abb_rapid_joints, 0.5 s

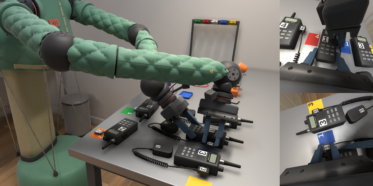R joints 80 37 -88 58 64 -97 -56, 981 -479 34, -11 -42 -90, -98 21 2, 27. L joints 77 -15 -97 55 -149 60 78, 928 -421 28, 75 -16 -64, -21 -98 0, 58. Torso joints 613. Camera 946 -1124 441, -27 89 -38, 96 29 0
T_ROB_R: MoveAbsJ [79.8,36.7,-87.7,58.3,64.0,-97.5,-56.0], vmax, fine, tool0;
T_ROB_R: g_MoveTo 26.7;
T_ROB_L: MoveAbsJ [77.0,-14.5,-96.6,55.5,-148.6,60.1,77.8], vmax, fine, tool0;
T_ROB_L: g_MoveTo 57.8;
Set_torso [612.9];

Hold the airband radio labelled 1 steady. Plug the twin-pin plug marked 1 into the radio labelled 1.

T_ROB_R: g_MoveTo 41.7;
T_ROB_L: MoveAbsJ [77.0,-14.5,-96.6,55.6,-148.7,59.9,77.8], vmax, fine, tool0;
T_ROB_L: g_MoveTo 47.5;
